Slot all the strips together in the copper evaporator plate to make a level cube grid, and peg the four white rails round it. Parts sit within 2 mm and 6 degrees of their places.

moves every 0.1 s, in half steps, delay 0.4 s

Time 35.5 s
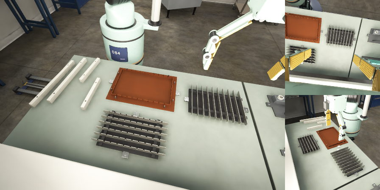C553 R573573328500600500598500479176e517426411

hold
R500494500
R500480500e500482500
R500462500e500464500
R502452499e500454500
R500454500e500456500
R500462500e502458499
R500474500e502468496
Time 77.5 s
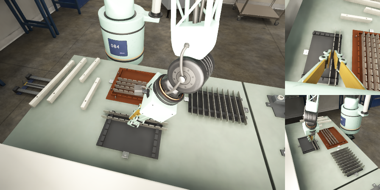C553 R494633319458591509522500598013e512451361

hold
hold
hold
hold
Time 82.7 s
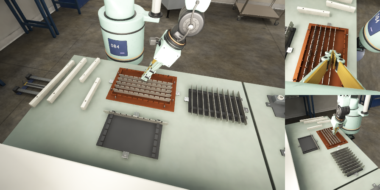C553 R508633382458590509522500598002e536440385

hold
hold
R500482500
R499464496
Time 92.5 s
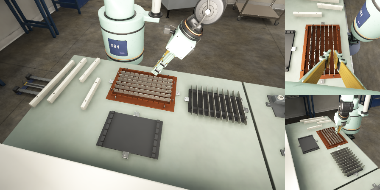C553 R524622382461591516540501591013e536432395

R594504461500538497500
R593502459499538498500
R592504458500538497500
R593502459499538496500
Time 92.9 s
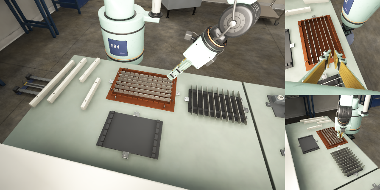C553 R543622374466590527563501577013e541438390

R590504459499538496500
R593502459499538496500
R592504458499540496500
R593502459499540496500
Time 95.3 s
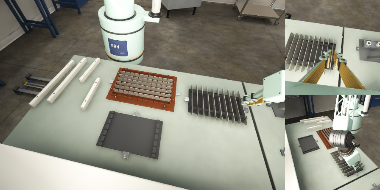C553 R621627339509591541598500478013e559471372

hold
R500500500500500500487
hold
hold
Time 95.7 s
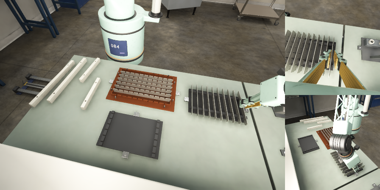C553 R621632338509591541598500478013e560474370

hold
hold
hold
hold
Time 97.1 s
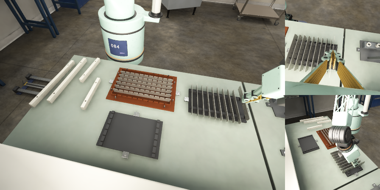C553 R616622340509591540598500478001e555464374

R389500535
R389500535
R389500535
R388500533
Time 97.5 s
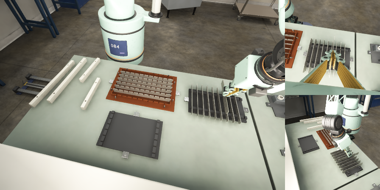C553 R594620347511591540597498477001e542452375

R388500533
R388500533
R391502533
R400506532
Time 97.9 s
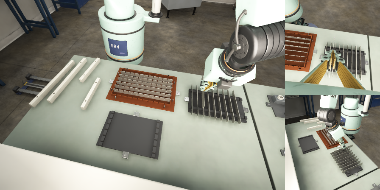C553 R571620354511591540597498477001e530444376

R412512527
R441518519
R468522511
R490518503
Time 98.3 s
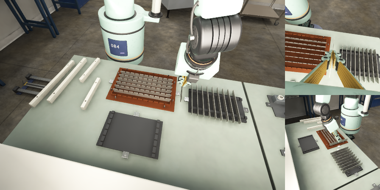C553 R548620361511591540597498477001e517438376

R497512500
hold
R500504500
R500504500
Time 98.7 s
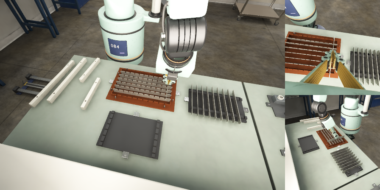C553 R534623365510591541597499478001e510437374

hold
hold
hold
R502500499
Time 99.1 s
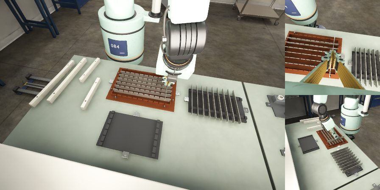C553 R534625366509591541598500478001e511439372

hold
R502504499500498500500
R500508500
R500510500
R500510500
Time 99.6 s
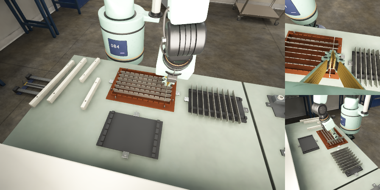C553 R534625365509591541598500478001e511439372

R500510500
R500512500
R500512500
R500512500
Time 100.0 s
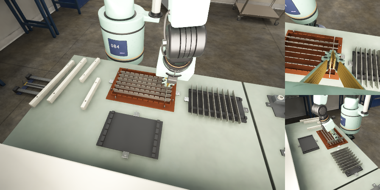C553 R534627365508591541598500479001e511440371

R500510500
R500510500
R500510500
R500510500
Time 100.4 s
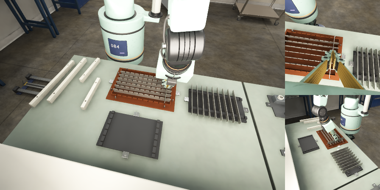C553 R534629365508591542598500479001e512442370

R500510500
R502510499
R500508500
R500504500
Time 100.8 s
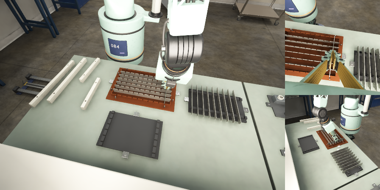C553 R534631366509591541598500479001e513444368

hold
hold
hold
R500502500500500500510
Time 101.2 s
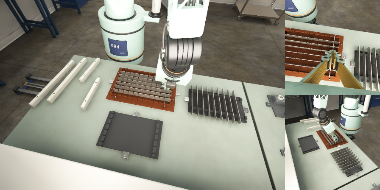C553 R534633365508591541598500479001e513445367

R500500500500500500507
hold
hold
hold
hold
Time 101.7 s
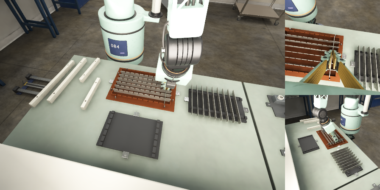C553 R534633365509591541598500479005e513445367

hold
hold
R500482500
R506462498
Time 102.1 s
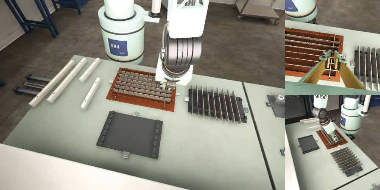C553 R534633365509591541598500479013e513445367

R531452491
R559458481
R584474474
R597488471
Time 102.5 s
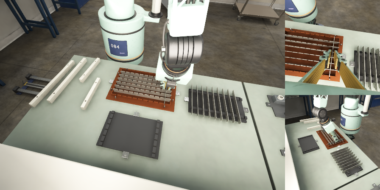C553 R534630365509591542598500479013e513444368

R603498469
R605502468500502497500
R603502466
R605502468
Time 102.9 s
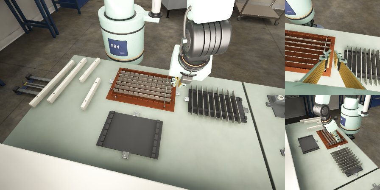C553 R547623361508591541598501479013e517440374

R603502469
R603502469
R605502468
R605502468
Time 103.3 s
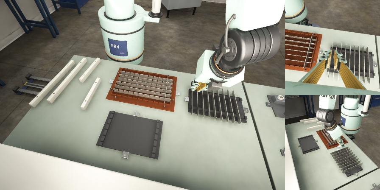C553 R569622354507591542598502479013e530445374

R605502468
R600504468
R591510473
R578514476
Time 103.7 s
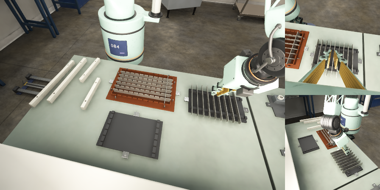C553 R590622348507591542598502479013e541453374

R552520484
R527522492
R510520497
R502512499
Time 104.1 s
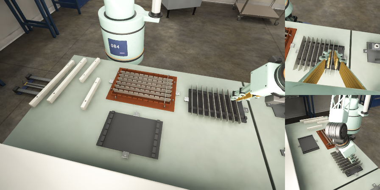C553 R610623342507591542598502479013e552462373

hold
hold
hold
R502512499
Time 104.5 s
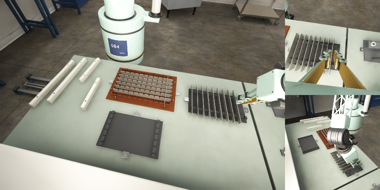C553 R615627340508591542598501479013e556468372

R500522500
R500526500
R500522500500502500500
hold
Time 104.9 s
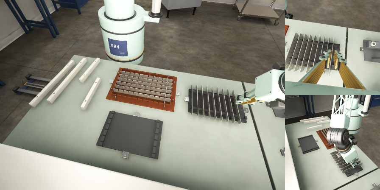C553 R615627340509591541598500478013e555468371

R500504500
hold
R500500500500500500487
hold
